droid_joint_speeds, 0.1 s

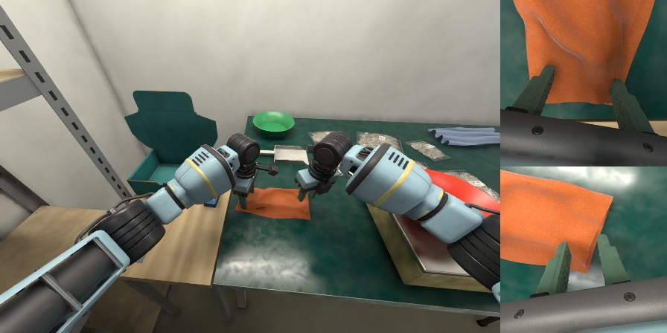R joints 97 26 -68 82 66 -90 25, 603 -144 50, 11 8 -99, 41 -91 -2, 32. L joints 90 4 -54 62 50 -99 -60, 606 49 16, -1 -5 -100, -97 24 -1, 64. Torso joints 360. Base. Head 5 42. Camera 213 7 517, 74 6 -67, 9 -100 0

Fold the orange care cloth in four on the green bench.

[-0.10, -0.03, 0.03, 0.06, -0.20, -0.02, 0.73, 0.71, 0.00, 0.00, 0.00, 0.00, 0.00, 0.00, 0.00, 0.42, 0.000, 0.000, 0.000, 0.00, 0.00, 0.00]
